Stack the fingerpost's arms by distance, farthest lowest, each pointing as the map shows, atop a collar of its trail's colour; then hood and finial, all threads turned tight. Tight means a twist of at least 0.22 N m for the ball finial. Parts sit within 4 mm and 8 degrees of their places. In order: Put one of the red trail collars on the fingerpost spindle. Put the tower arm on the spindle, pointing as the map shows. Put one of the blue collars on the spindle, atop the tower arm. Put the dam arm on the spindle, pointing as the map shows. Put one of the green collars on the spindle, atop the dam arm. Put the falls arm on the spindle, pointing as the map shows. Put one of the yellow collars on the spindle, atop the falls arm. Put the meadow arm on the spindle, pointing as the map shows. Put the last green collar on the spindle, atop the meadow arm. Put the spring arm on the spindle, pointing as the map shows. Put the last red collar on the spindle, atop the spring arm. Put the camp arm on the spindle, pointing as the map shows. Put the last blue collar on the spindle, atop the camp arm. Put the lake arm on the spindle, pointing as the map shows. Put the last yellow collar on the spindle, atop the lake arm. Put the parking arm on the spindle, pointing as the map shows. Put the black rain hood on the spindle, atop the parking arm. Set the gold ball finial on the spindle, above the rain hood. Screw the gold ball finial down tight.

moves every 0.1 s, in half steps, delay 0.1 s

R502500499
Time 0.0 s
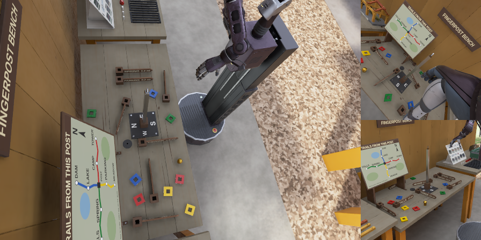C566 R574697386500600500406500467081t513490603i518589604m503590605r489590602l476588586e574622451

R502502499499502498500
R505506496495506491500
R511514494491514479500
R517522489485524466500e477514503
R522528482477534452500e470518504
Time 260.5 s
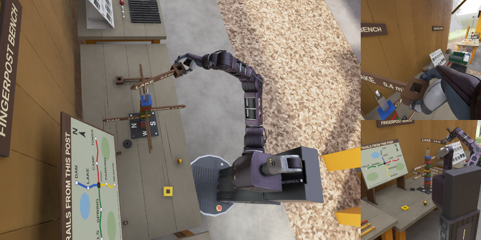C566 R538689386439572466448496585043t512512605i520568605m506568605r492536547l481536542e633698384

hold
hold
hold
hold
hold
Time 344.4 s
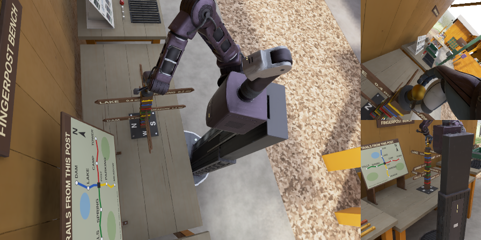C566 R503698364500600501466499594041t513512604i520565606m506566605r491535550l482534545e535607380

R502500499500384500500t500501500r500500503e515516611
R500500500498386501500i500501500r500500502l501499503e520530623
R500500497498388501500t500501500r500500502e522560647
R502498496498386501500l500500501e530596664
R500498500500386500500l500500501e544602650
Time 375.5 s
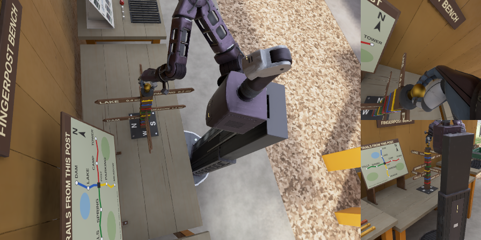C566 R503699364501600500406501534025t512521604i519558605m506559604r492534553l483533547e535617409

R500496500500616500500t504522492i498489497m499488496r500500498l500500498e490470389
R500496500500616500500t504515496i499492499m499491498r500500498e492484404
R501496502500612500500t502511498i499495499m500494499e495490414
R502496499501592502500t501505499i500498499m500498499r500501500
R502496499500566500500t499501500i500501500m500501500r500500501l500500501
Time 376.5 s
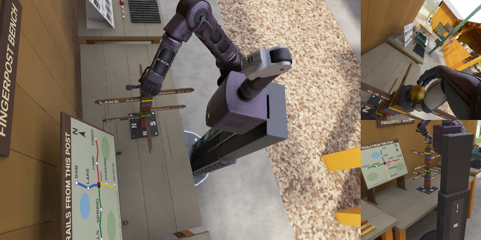C566 R503698364500600500495500600036t512515604i520564605m505564605r492533551l482533546e533608379

R502500499500386500500r500500502l500500501e518500583
R500500497500386500500t500501500l500500501
R500500497500386500500l500500501e520530623
R500500497500386500500r500500502l500500501e521558650
R502500499497386500500l500500501e530594664
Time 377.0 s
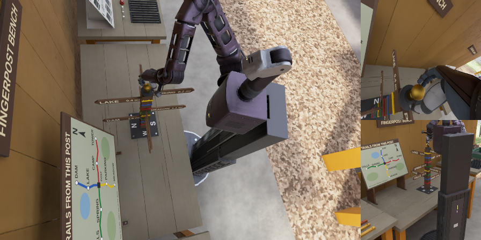C566 R503698364500600500412500548041t513513604i520565605m505566605r492533554l482533547e538609401

R500500500498386501500l500500502e544602652
R500500500500390503500t500505500i500496500m500496500e551584613
R499500498501406502500m500495500e542560574
R499498496500432500500i500496500e527546545
R498500494500480500500t500504500i500496500m500495500e507536525
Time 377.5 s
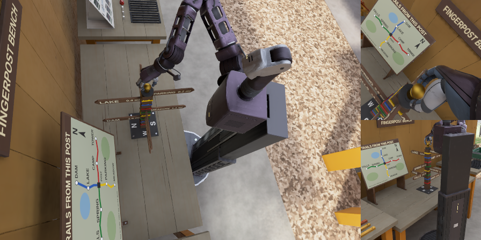C566 R503698365500600500410500456035t512516604i520563605m505563605r492533555l482533549e547629433

R499500496500528500500t500504500m501500500
R502500499500572500500t500501500i500496500m500501500
R500498497500600500500t502514497i499494499m500493498r500500499e447474445
R501498494500612500500t504530488i498485496m499483493r500500498l501500498e439438405
R501498494500614500500t506543477i497477492m499477490r500500497e448404369
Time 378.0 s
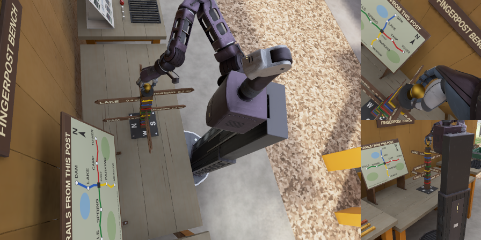C566 R503698364501600500401501485029t512519604i521560605m505561605r492533555l482533550e542631430

R500498497501616502500t507541478e468390343
R500496497501616502500i496478492m499478490r500500498l501500498e487402335
R500494500501618502500t510536483i495482494m499480493r500500498e490442364
R500494503501618502500t512528489i495487496m499484495r500500498l500500498e490470387
R503496503502616499500t516521493i496491497m499487496r500500498l500500498e491486407
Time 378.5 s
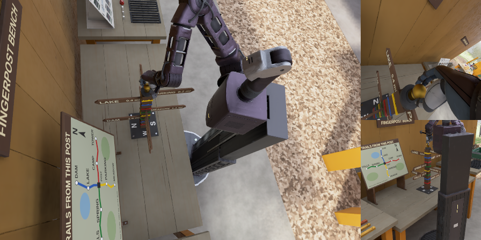C566 R503699363500600500435500576023t504523603i522556605m506560605r492533552l483533547e534610394

R505494503500614500500t518514497i497496499m498491497r500500498e492496424
R504494499498596501500t517509499i497497499m498493498r499500498l500500498
R497494497500570500500t514506500i498497499m499497499l500501498
R490496498500540500500t511504500i499498499m500502500r499501499l500501499
Rt509502500i500498500m500504501r500502500l500501500
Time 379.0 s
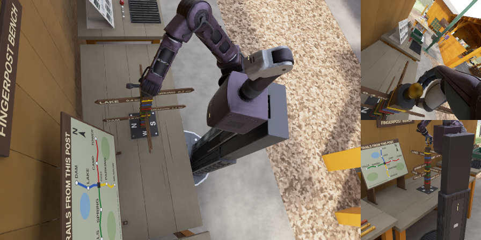C566 R505698364500600500516500599022t506522603i519559605m505554604r492533549l482533544e531610378

Rt509502500i500498500r500502501l500501501
Rt508504499i500495499m500500501r500501502l500500502
Rt508510498i499492498m500496499
Rt503506499i500496499m500497499r500500501l500500501
Rt499501500i500501500m500500499r500500499l500500499
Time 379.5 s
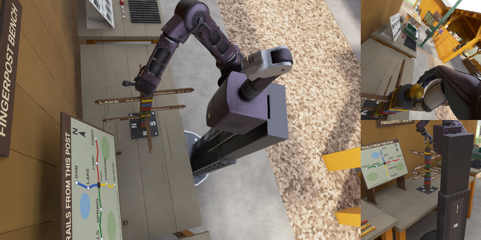C566 R504698364500600501524500597027t511519604i519560605m505558605r492535550l482534545e531611378

R496498498500492500500t498499500i500503500m500503500
R496500498499474498500t499497500i500505500m500505500
R497502500499450498500t500494500i500506500m500506500r500500501l500500501
R500502500500428500500t502495500i500503500m500506500r500500502l501499503e520478512
R503500497500414500500m500503500r500500503
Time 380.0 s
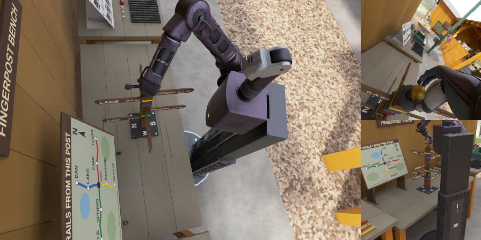C566 R502698364500600500500500600037t510515604i520566605m505564605r492535550l482534545e532610379

R505498496500408500500t502499500r500500503l500499503
R503498497500408500500t502500500l500500503e516494561
R502500499500410500500r500500502l500500501e505516591
R500502500500418500500t501505500i500495500m500495500r500499503l500500502
R498500501498434501500r500499502
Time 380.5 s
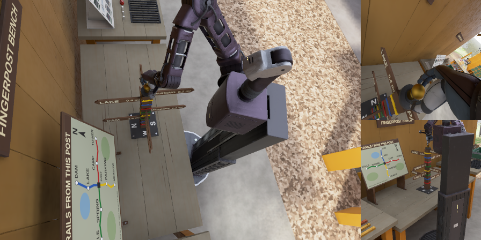C566 R503698364500600501428500570040t512513604i520566605m505566605r492535554l482533549e536607391

R500498497498464501500i500495500m500495500
R502498496500504500500t500504500i500495500m500495500
R501500494500542500500t500509499i500496500m500496499l501500499
R499500496500570500500t502526492i499487497m500488496r500500498l501500498
R500500497500586500500t505540481i498480493m500481491
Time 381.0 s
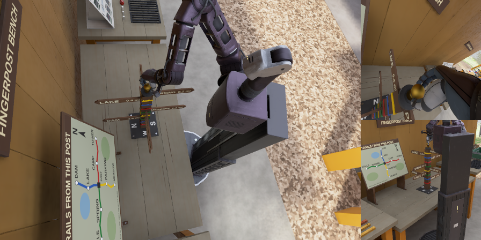C566 R503698364500600500425500567028t511519604i520560606m505559605r492534555l482533550e536609397

R502500499502592499500t508541479i497479492m499480490r500500497l501500498e484498433
R502498499502592499500t509539481i497479493m499479491l501500498e492494429
R502496499500594500500t510535485i497482494m499481493r500500498e496494431
R503496500500584500500t507520494i499490497m501489496r500500499l500500499
R504496499500568500500t503501500i499500500m500498499r500500501l500500501
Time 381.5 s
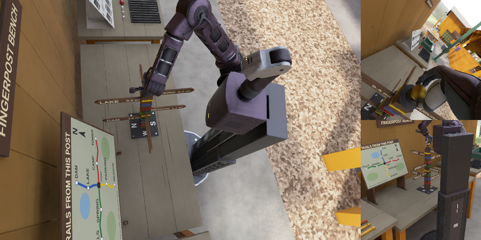C566 R502699364500600500497500600023t504522603i521556605m505559605r492534552l483533547e533609381

R504496499500536500500t505497500i499503500m499501499
R503496497501494502500t505495501i499505500m499504500
R500496497500456500500t506492501i499507500m500507500r500500501l500500501
R502498499500426500500t506493501i499507500m500507500r500500501l500500501e523478512
R502500499500418500500t506506500i499496500m500496500r500500502l500500502
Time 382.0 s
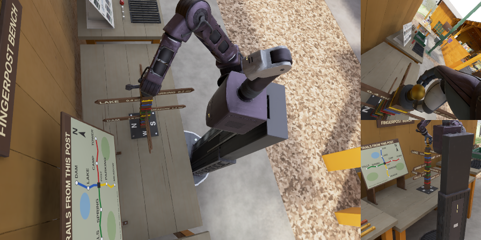C566 R503698364500600500498500600036t508515604i521563605m505564605r492533553l482533548e532609379

R503500497500430500500t504507500i500495500m500496500
R503498497500454500500t502506500i500495500
R502500499500478500500t500499500i500498500m500496500
Ri499500500m500496500
Rm500496500
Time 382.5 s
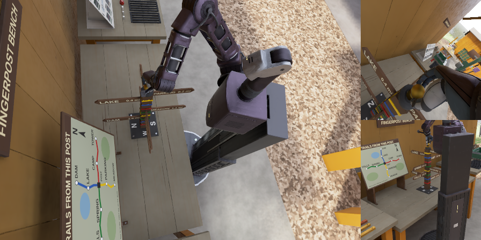C566 R503698364500600500456500590030t513518605i520561605m505561605r492534555l482533550e536606383

Rt501516496i499493498m500495498l500500499
Rt503532489i499484496m500487495r500500498l500500498
R502498496500506500500t503534487i499483495m500486494
R500498497500518500500m500485493r500500497l501500498
R499498498500534500500i498483495m499484494l501501498
R499496498500550500500r500500498
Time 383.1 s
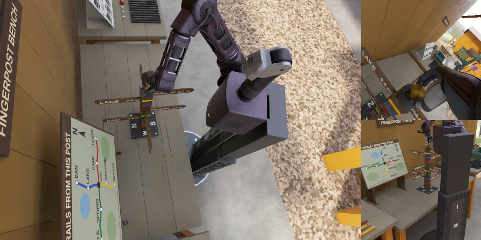C566 R503699364500600500460500592025t512520604i521558605m506558605r492533553l482533548e536606382

R502498499500562500500t506532487r500500498l500500498
R502498499500564500500t510536484i496483494m499482492r500500498l500500498e486512480
R504496499500560500500t513539480i496481493m500479490r500500498
R506496498500548500500t517542477i495480492m500477489r500500498l500500498
R506496498500534500500t519542476m499477488r500501498l500501498
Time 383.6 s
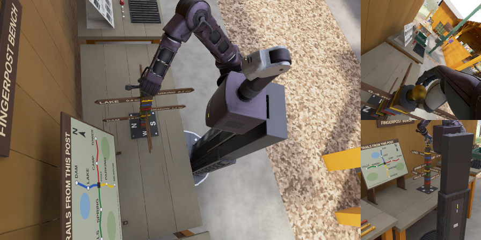C566 R502699364500600500508500600023t503522603i522555605m505558605r492533550l482533545e532609378

Rt521542476i495480491
Ri496479491m504480489
Ri497477490m506482491r499501499l500501499
hold
Rt515534483i497480492m497484492
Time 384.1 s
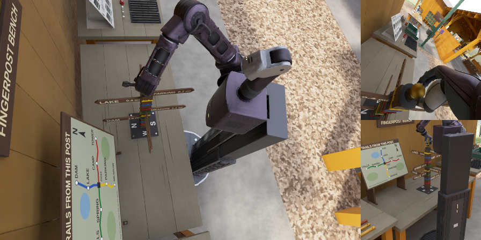C566 R504699364500600500522500597021t507523603i521558605m507555604r492534548l482535543e531611378

Rt503514496i491493498m498495498r501500500
R486492501t496499499i492502500m499503500l500499501
R491494502t497497500i496503500m501505500
R494496499501498502500t499496500i498504500m501505500
R496498498501482502500t504491501i499509500m501509500r499499504l500500502
